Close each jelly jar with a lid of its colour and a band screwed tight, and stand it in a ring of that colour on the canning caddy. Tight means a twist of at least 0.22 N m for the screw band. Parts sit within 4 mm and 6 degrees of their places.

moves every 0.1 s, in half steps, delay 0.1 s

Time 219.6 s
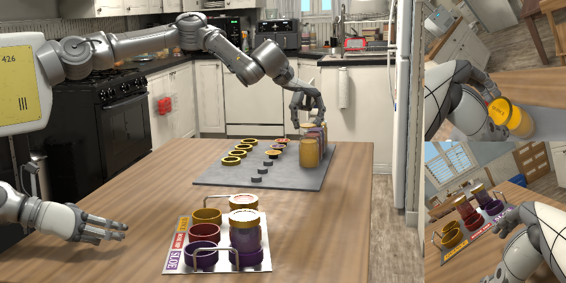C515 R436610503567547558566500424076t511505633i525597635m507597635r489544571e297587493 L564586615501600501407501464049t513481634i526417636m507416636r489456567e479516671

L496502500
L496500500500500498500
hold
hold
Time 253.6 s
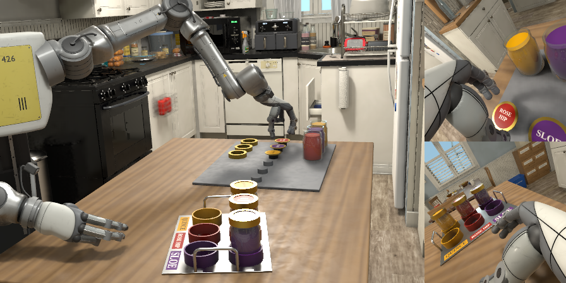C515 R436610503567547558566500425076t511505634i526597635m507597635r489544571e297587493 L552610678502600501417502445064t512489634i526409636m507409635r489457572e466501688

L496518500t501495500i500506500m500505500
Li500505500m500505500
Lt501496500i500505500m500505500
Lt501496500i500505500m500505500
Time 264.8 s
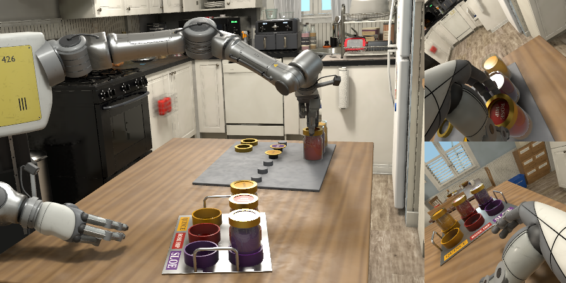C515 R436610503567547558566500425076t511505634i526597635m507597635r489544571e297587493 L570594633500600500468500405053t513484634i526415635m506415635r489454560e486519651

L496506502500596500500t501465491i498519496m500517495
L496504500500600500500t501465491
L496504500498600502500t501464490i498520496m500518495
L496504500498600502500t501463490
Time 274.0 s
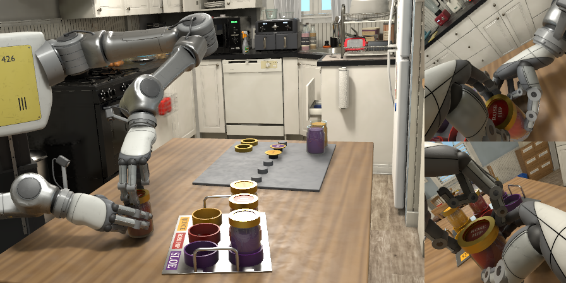C515 R449610515567547558566500425052t513517634i526585635m507585635r489546560e311592500 L450597515500600500509500600057t512488634i526415636m506414636r489457565e486517617

Rt505542487m499479494 L498498502498462500500t500501500i500498500m500498500
Rt505542487 L496498500500440500500t499505500i500495500m500495500r500500501
Rt505542487 L496498500500422500500t499507500i500492500m500492500r500500503e494530462
Rt505542487 L496498500500412500500t499505500r500500505
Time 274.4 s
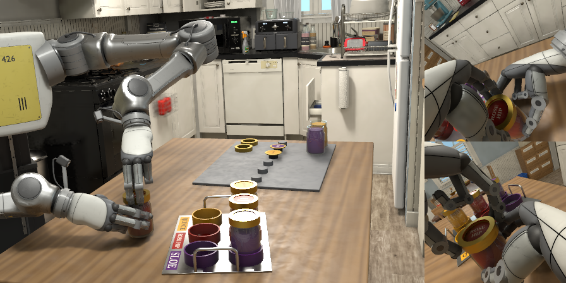C515 R449610515567547558566500425052t513517634i526585635m507585635r489546560e311592500 L450597515499600500461500592069t511493634i526408636m506408636r489457567e486523614

Rt505542487 L496498500500408498500t500501500m501497500
Rt505542487 L496500502500408498500r500500503
Rt504543487 L496498502500410498500i499500500r500500502e472520419
Rt504543487 L498498502502422498500t501496500i500504500m500504500
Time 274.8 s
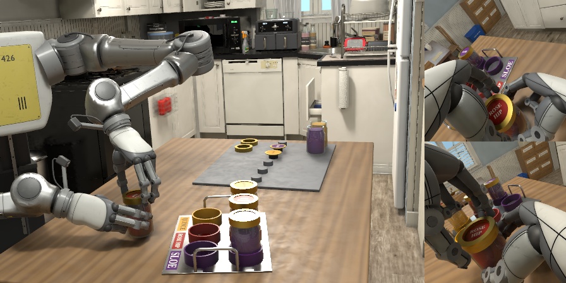C515 R449610515567547558566500425052t513517634i526585635m507585635r489546560e311592500 L450597515499600499416500554071t511493634i526406636m507406636r489457571e481529600

Rt504542487 L498496500502436498500t501493500i500508500m500505500
Rt504542487 L496498502502458498500t502490500i500505500m500505500
Rt504542487 L496498502t501496500i500505500m500505500
Rt504543486 Lt501496500i500504500m500505500
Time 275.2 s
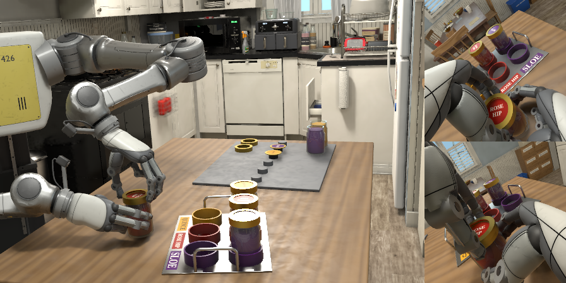C515 R449610515567547558566500425052t513517634i526585635m507585635r489546560e311592500 L450597515500600499403500525058t513485634i526412636m507411636r489457571e478531592

Rt504543486 Lt500491499i499505499m500505499r500500499
Rt504543486 Lt502474495i499512498m499512497r500500497
Rt504543486 L498498500500516500500t504459489i498519496m499519494e504490506
Rt504542487 L498498500500538500500t503461489i498519497r500500497
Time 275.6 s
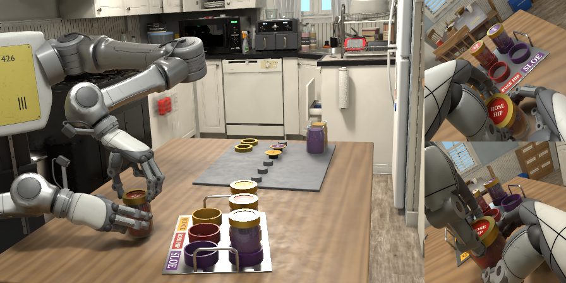C515 R449610514567547558566500425052t513517634i526585635m507585635r489546560e311592500 L450597515500600500404500529053t513483634i526415635m506413635r489457569e478530592

Rt504542487 L498498502500560500500t503462490i498520497m500520495r500500497
Rt504542487 L498498504500578500500t502467492i498518497m500517496r500500497
Rt504542487 L498498504498588500500t502473494i498515498m500514497r500500497e529482575
Rt504542486 L498498502498592500500t501479497i499511499m500511498r500499497
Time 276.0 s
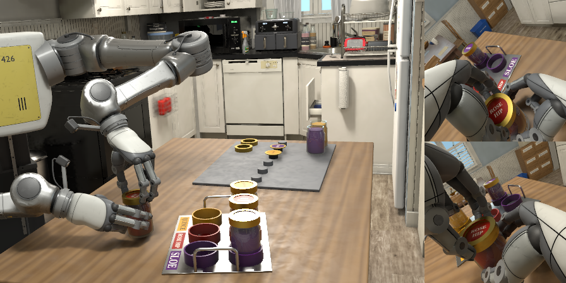C515 R449610515567547558566500425052t513517634i526585635m507585635r489546560e311592500 L450597515500600501433500574053t513483634i526415635m506414635r489457566e483527605

Rt504542487 L498498502498592500500t500485498i499508499m501508499r500499497
Rt504542487 L498498502498590500500t500489499i499506500m501506499
Rt504543486 L498498502498580502500t500495500i499503500m500503500r500501500e506466536
Rt504542487 L498498500498564502500t500499500i500500499m499500500r500501502
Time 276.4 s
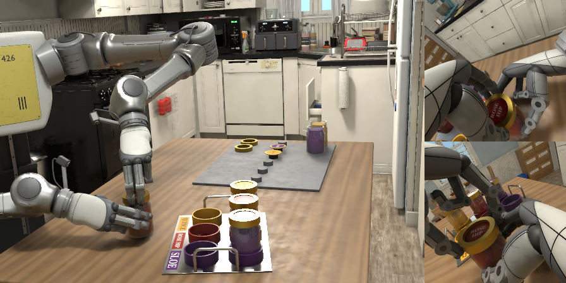C515 R449610515567547558566500425052t513517634i526585635m507585635r489546560e311592500 L450598515501600501492499600055t513485634i526415636m507413636r489456563e486521617

Rt504542487 L496496500498540502500t500499500i500499500
Rt504542487 L498496500t500499500m500499500
Rt504542487 L498498500500486500500t500500499i500499500m500499499
Rt504542487 L498498502500462500500t500501500i500498500m500498500
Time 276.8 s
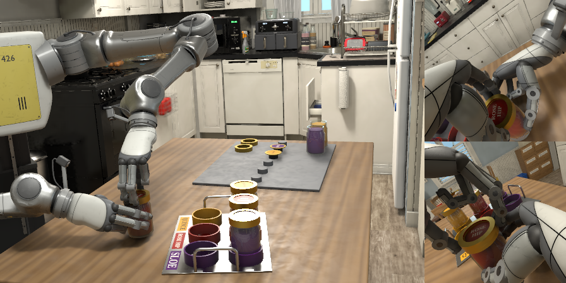C515 R449610515567547558566500425052t513517634i526585635m507585635r489546560e311592500 L450597515500600500505500600058t512487634i526413636m506412636r489457565e486518618

Rt504543487 L496500502500440500500t499505500i500495500m500495500r500500501
Rt504543487 L498498500500420500500t499508500i500492500m500492500r500500503e494538464
Rt504543487 L496498498498412498500t499505500i500494500m501494500r500500505
Rt504542487 L496498498500410498500t500502500i500498500m501498500e483524429
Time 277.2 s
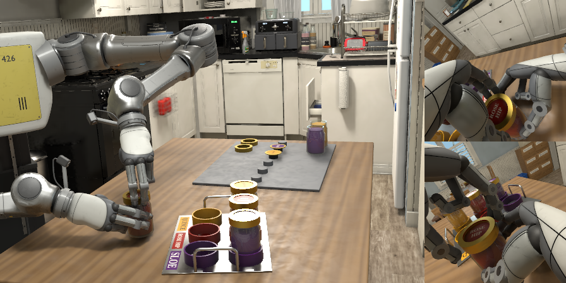C515 R449610515567547558566500425052t513517634i526585635m507585635r489546560e311592500 L450597515499600500453500588071t511493634i526406635m506405636r489457568e485526612

Rt504542487 L496498500500410498500m501501500r500500503
Rt504542487 L498498500500410498500t500498500m500501500r500500502e472514419
Rt504543487 L496496500502420498500t501495500i500504500m500504500
Rt504543487 L496496502502436498500t501492500i500507500m500507500
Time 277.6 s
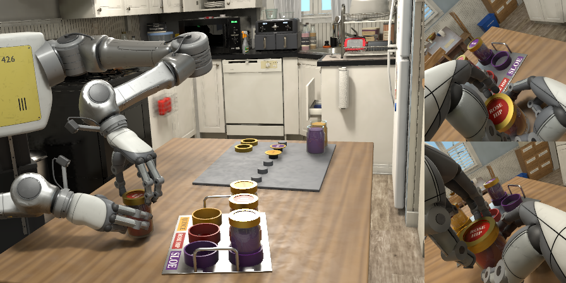C515 R449610514567547558566500425052t513517634i526585635m507585635r489546560e311592500 L450597515499600499409500542069t512491634i526407636m507406636r489457571e480529596

Rt504542487 L496500504502460498500t501495500i500505500m500506500
Rt504542487 Lt501496500i500505500m500505500
Rt504542487 Lt501496500i500504500m500505500
Rt504543487 Lt500501500
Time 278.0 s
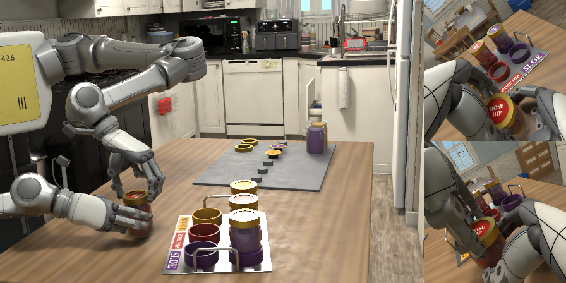C515 R449610515567547558566500425052t513517634i526585635m507585635r489546560e311592500 L450597515500600499403500525057t513486634i526413636m507413636r489457571e478531592

Rt504543487 Lt500489499i499505499m500505498r500500499
Rt504542487 Lt502472495i499512498m500512496r500500497
Rt504542487m500480495 L496498500500506500500t504458488i498519496m499519494
Rt504542487 L498498500500526500500t503462490i498518497m499518495r500500497
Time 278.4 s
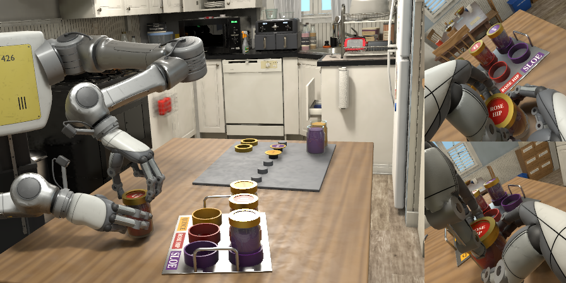C515 R449610514567547558566500425052t513517634i526585635m507585635r489546560e311592500 L450597515500600500404500529053t513483634i526415635m507414635r489457569e478531592

Rt504542487 L498498500500548500500t503464491i498519497m499519496r500500497
Rt504542487m499479494 L498498502500570500500t502469493i499517498m500516497r500500497e524484555
Rt504542487 L500498502500584500500t501474495i499514498m500513497r500500497
Rt504542487 L498500502498590500500t501481497i499510499m500510498r500499497
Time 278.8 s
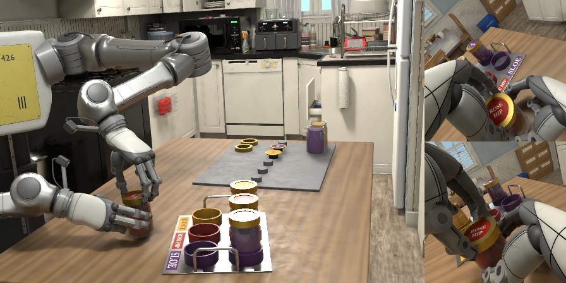C515 R449610515567547558566500425052t513517634i526585635m507585635r489546560e311591500 L450597515500600501427499568053t513484634i526415635m506415635r489457565e483528603

Rt504542487m499480494 L498500500498590500500t500486498i499507499m500507498r500499497e521478569
Rt504542487 L498498500498590500500t500490499i500505500m500505499r500499497
Rt504542487 L498498500498586502500t500493500i500503500m500503500r500500499
Rt504542487 L496498500498574502500t500498500i500501500m500501500r500500501
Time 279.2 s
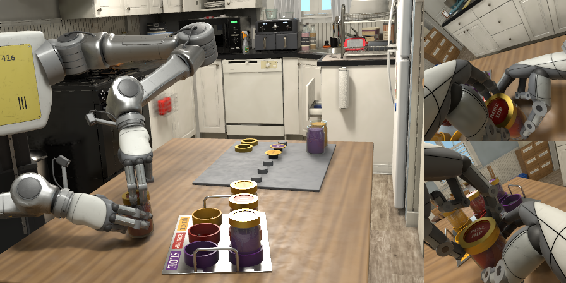C515 R449610515567547558566500425052t513517634i526585635m507585635r489546560e311592500 L450598515501600501485499599055t513485634i526415636m506415636r489456562e486522616

Rt504542487 L496498500498554502500t500499500i500499500m500499500
Rt504542487 L498498500498528502500t500499500
Rt504542487 L498498500498502500500t500499500i500499500m500499500
Rt504543487 L498498500500472500500t500500499i500499500m500499500
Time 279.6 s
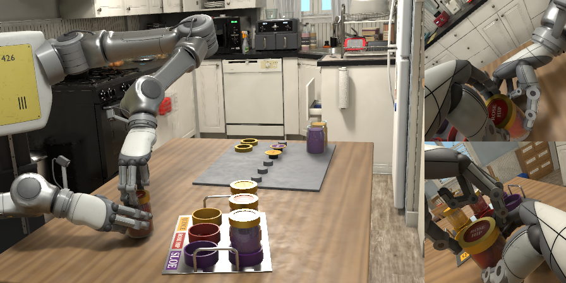C515 R449610515567547558566500425052t513517634i526585635m507585635r489546560e311592500 L450598515500600500508500600058t512487634i526414636m506413636r489456563e486519618

Rt504543486 L496496500500456500500t500502500i500496500m500496500e500522490
Rt504543486 L496496500498458500500t499506500i500493500m500493500r500501503
Rt504543487 L496498500498466500500t499507500i500493500r500501505
Rt504543486 L496498502500470500500t499504500i500496500r500501506
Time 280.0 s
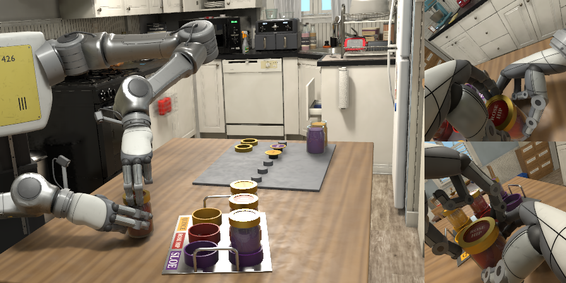C515 R449610515567547558566500425052t513517634i526585635m507585635r489546560e311592500 L450597515500600499479501598069t512492634i526407636m506407636r489456566e486523616

Rt504543486 L496498502500470500500t500501500r500500505
Rt503543487 L498498500500470498500t500498500
Rt503543487 L498498500500464498500m501500500
Rt503542487 L496500500502442500500e490514450
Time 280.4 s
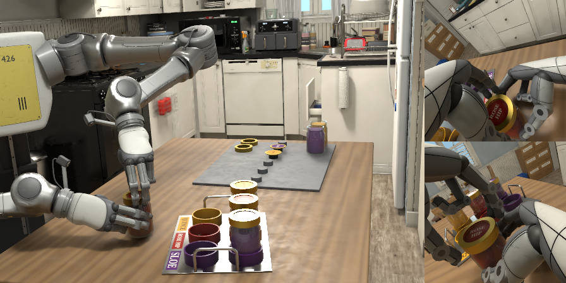C515 R449610515567547558566500425052t513517634i526585635m507585635r489546560e311592500 L450597515500600499456501590070t512492634i526406636m506407636r489457571e485526612

Rt503542487 L496500502502420500500
Rt503542487 L496498500500412498500e474518419
Rt503542487 L496496500500414498500t500497500i500501500m500503500
Rt503542487 L496496500502428498500t501495500i500505500m500505500
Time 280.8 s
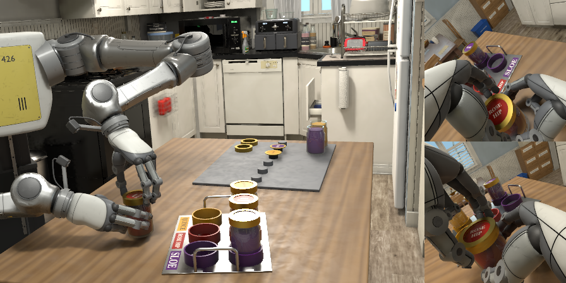C515 R449610515567547558566500425052t513517634i526585635m507585635r489546560e311592500 L450597515499600499412500548069t512492634i526406636m507407636r489456571e481530598

Rt503542487 L496500502502448498500t501495500i500508500m500505500
Rt503542487 L496498502502472498500t501495500i500505500m500505500
Rt503542487 Lt501496501i500504500m500505500
Rt503542487m500480495 L498498502t501496501i500504500m500501500
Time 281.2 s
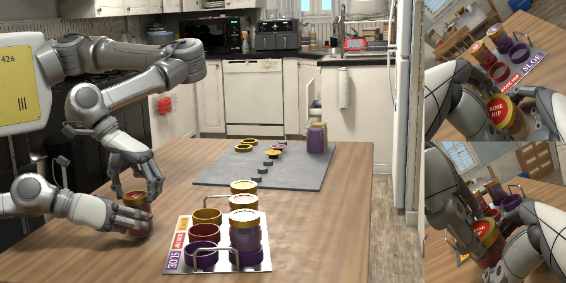C515 R449610515567547558566500425052t513517634i526585635m507585635r489546560e311592500 L450597515500600500403500525058t513486634i526413636m507412636r489456571e478532592

Rt503542487i498478496 Lt500498500i500501500m500502499
Rt503542487 Lt501481497i499509499m499510498r500500498
Rt503542488 Lt503465491i498516497m499518495r500500497
Rt503541488 L498498500500516500500t504458488i498521496m499521494r500500497e506492510
Rt503541488 L498498502500538500500t503463490i498518497m500519495r500500497
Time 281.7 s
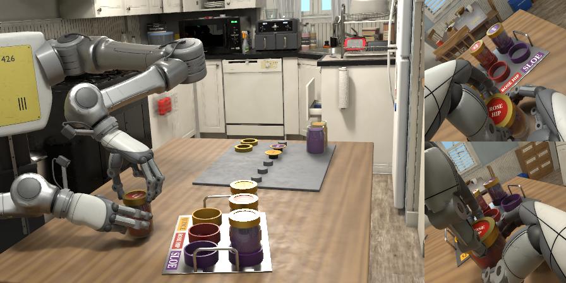C515 R449610514567547558566500425053t513517634i527585635m507585635r489546560e311592500 L450598515500600500404500530053t513483634i525415635m507413635r489456568e478531592

Rt503541488 L498498502500562500500t503466491m500519495r500500497
Rt503541488 L498498502498580500500t502472494i499515498m500516497r500500497e527480567
Rt503541488 L498498502498588500500t501479496i499511498m500512497r500499497
Rt503541488 L498498502500590500500t500485498i499508499m500509499r500499497
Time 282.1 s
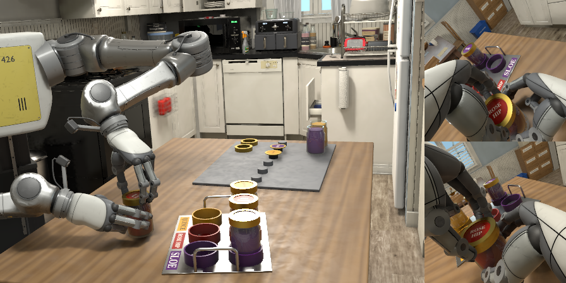C515 R449610515567547558566500425052t513517634i527585635m508586635r489546560e311592499 L449598515500600500433500575054t513484634i526415635m507414635r489456565e483527605

Rt503541488 L498498502500592500500t500489499i499506500m500507499r500499497
Rt503541488 L496498502498592502500t500491499i500504500m500505499e512472555
Rt503541488m499480495 L496498502498580502500t500496500i500502500m500502500r500500499
Rt503540488 L498498502498564502500t500499500i500500499m500500499r500500502
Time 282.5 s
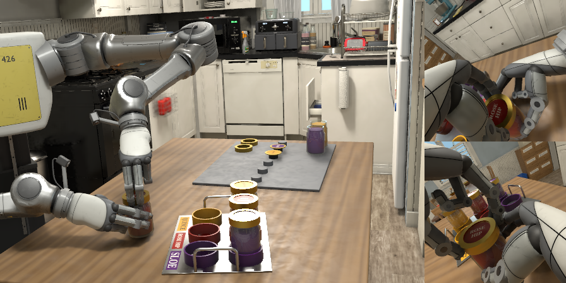C515 R449610515567547558566500425052t513517634i527585635m508585635r489546560e311592500 L449598515501600501492499600055t513485634i526415636m507414636r489455562e486521616

Rt503540488m499481495 L496498500498540502500t500499500i500499500m500499500
Rt503540488i497479496 Lt500499500i500499500
Rt503540488i497478496 L498498500498488500500t500499500i500498500m500499500
Rt503541488m499480495 L498498502498462500500t500501500i500498500m500498500
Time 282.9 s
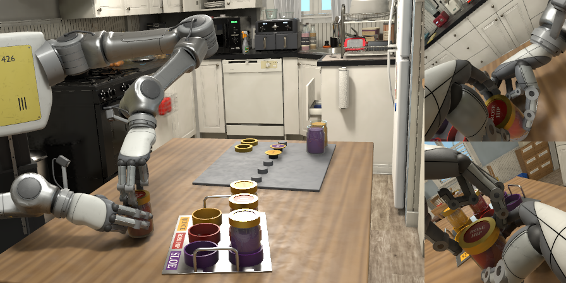C515 R449610515567547558566500425053t513517634i526585636m507585635r489546560e311592500 L449598515500600500506500600058t512487634i526414636m507412636r489455564e486519618

Rt504541488 L498498502500438500500t499505500i500495500m500495500r500501501e497532480
Rt504541488 L498498500500420500500t499508499i500493500m500493500r500501504
Rt504541488 L496498498500412500500t499505500r500501505
Rt504541488 L496498500500408498500i500497500m500498500r500500505e483526427
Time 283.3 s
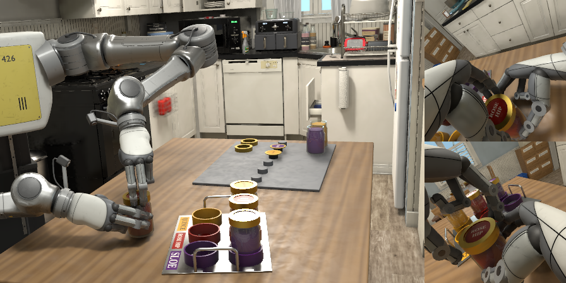C515 R449610515567547558566500425053t513517634i526585636m507585635r489546560e311592500 L450598515499600500453500588071t511493634i526407635m507406635r489456567e485527612

Rt504541488 L496498502500408498500t500499500
Rt504541488 L496498500500410498500i500501500r500500503
Rt503541488 L498498500502420498500t501496500i500504500m500504500e469516423
Rt503541488 L498498500502436498500t501495500i500508500m500507500
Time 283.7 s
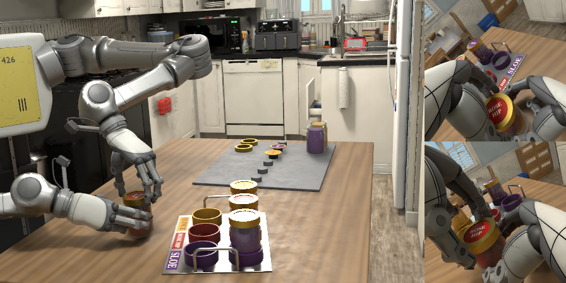C515 R449610515567547558566500425053t513517634i526585636m507585635r489546560e311592499 L450598515499600499409499542069t512492634i526408635m507406635r489456571e480531597

Rt503541488 L496496502502460498500t501495500i500505500m500505500
Rt503541488 L496498502502482498500t501495500i500505500m500505500
Rt503541488 Lt501496500i499500500m500505500
Rt503541488 Lt501496500
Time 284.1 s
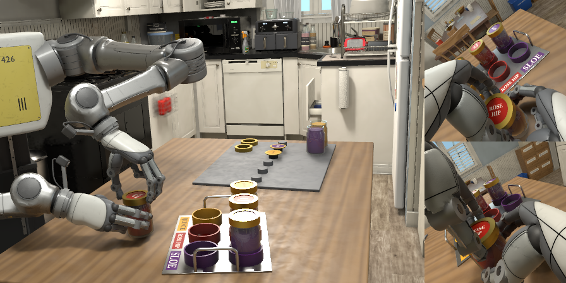C515 R449610515567547558566500425053t513517634i526585636m507585635r489546560e311592500 L450598515500600500403500524058t513486634i526413636m507412636r489456572e478532592

Rt503541488m499481495 Li500502500m500502499
Rt503540488 L498498502500516500500t501480498i500511499m500510498r500500497
Rt503540488 L498498502500538500500t503465492i499519497m499517495
Rt503541488 L498498502500560500500t504458488i498522496m499521494r500500497e522482549
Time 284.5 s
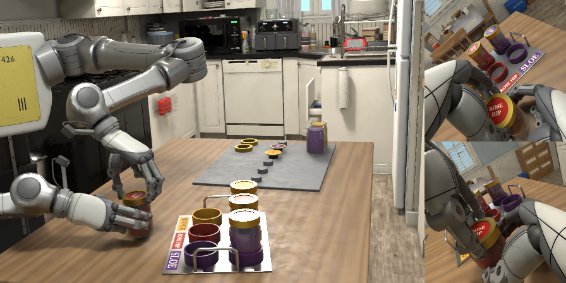C515 R449610514567547558566500425053t513517634i526585636m507585635r489546560e311592499 L450598515500600500407500537054t513483634i526414636m507414635r489456570e479531595

Rt504541488 L498498502500578500500t504459488r500500497
Rt503541488 L498498504498586500500t504458487i498524495m500523493r500500497
Rt503541488 L498498504498588500500t504458487r500500497e523484575
Rt503541488 L498498502498590500500t504458486r500500497
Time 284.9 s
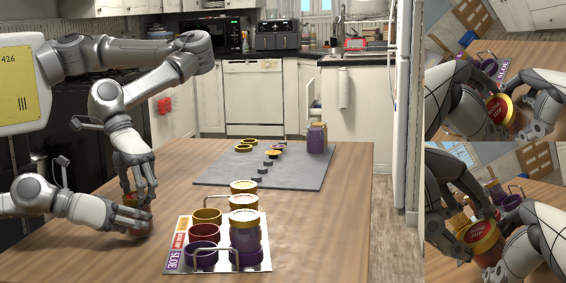C515 R449610515567547558566500425053t513517634i526585636m507585635r489546560e311592500 L449598515500600501445499584053t513482634i527414635m506414635r489456566e484527609

Rt503541488 L498498500498590500500t504458486r500499497
Rt503541488 L496498500498578502500t504458486r500499497e505468532
Rt503541488 L496496500498562502500t504459487r500499497
Rt503541488 L496496500498540502500t504459487
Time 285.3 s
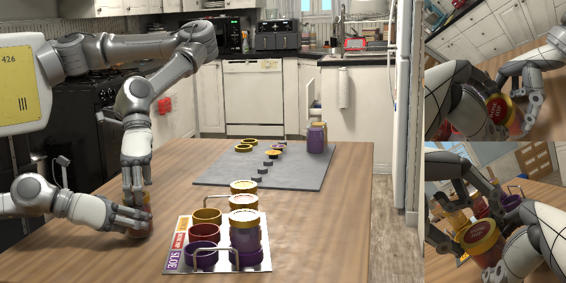C515 R449610514567547557565500424052t513516634i526585636m506585635r489546560e310593500 L450598515500600501502499600052t513482634i526414635m505414635r489455562e486520617

Rt503541488i498479496 L498496500498518500500t504459487r500499498
Rt503541488 L496496502498506500500t504458487
Rt503541488 Lt503458487i497524495r500498499
Rt503537490i499482496m500484496 Lt503458487
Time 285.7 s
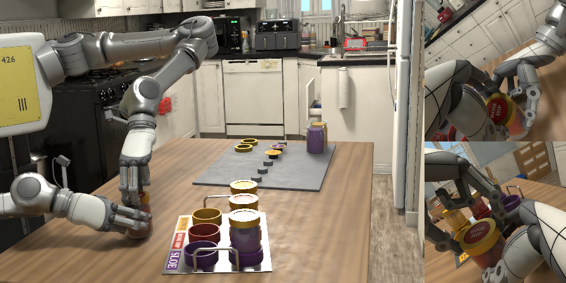C515 R449610514568547557564500423052t513516634i525584635m506585634r489546560e310593500 L450598515500600500505500600052t513482634i526414635m505415635r489454560e486519618

Rt501518497i499492499m500493499 Lt503458487
Rt500499500i500500501m500500501 Lt503458487
Ri500501500m500501500 Lt503458487
Ri500501500 Lt503458487
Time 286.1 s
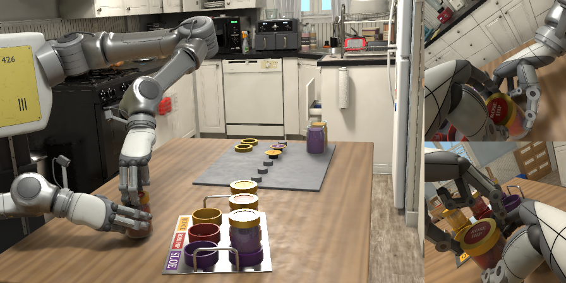C515 R449610515567547557565500424056t512513634i525585636m506586635r489546560e311593500 L449598515500600500506500600052t513482634i526414635m506415635r489453560e486519618

R486498491t500501500i500501500m500500499 L498478500498500500500t503458487m501522494
R469498479t500499500i500502500m500501500 L498454500500496500500t503458487
R455498468t499495500i500506500m500505501r500499502 L522444491500476500500t503459487
R450498462t499492500i500509500m500509501r500499505 L559444475500450498500t503459487
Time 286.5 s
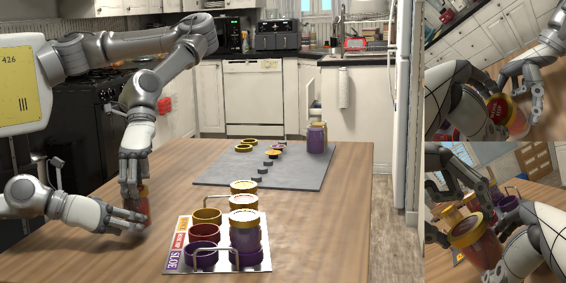C515 R444610510567547558566500424060t512512634i526589636m506588635r489546560e305591497 L451591515499600500499500600052t513482634i527415635m506414636r489453560e486516619

R454498462t499492500i500511500m501511501r500497507 L592458462500432498500t503460487i496523495e495490476
R459498466i500507500r500498507 L606472457500426500500t503460488m500521494e492498460
R473500479i500502500r500499506 L610482453498424500500t502460488e490504452
Ri500498500m500500499r500500504 L608488455498426498500t503460488e487508441
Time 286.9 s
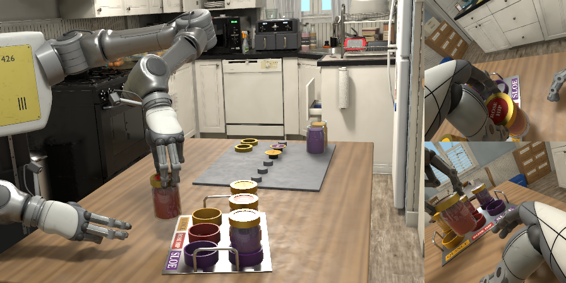C515 R436610503567547558566500424078t511505634i526599636m507599636r489543569e297587493 L473585506499600500448499586052t513483634i526415635m506414636r489453560e484514613

R496496500m500498500 L584498466500440496500t502460488
Rt500501500m500498500r500500501 L551510480500460496500t502460488
Rr500500501 L522512491500478498500t502460488
L506508498t502460488
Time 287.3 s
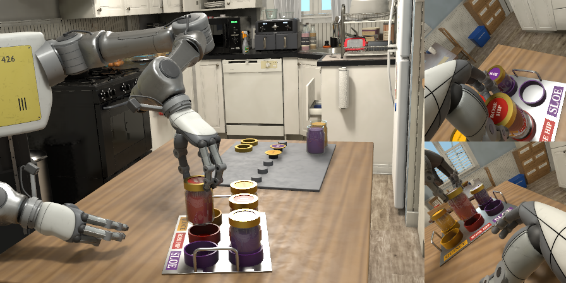C515 R436610503567547558566500425076t511505634i526597636m507597636r489544571e297587493 L487587500499600500424499565052t513483634i526415635m506414636r489453560e483517605

L498502502t502460488
Lt502460488m501521494
Lt502460488
Lt502460488
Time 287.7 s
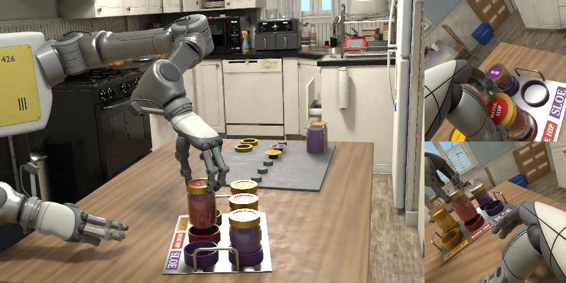C515 R436610503567547558566500425075t511505634i526597636m507597636r489544571e297587493 L487588500500600500423500564052t513483634i526415635m507414636r489453560e482517604

R498498502 L498498502t502460488
L498506502498500500500t502460488
L500516504496500500500t502460488
L500524504496500500500t502460488
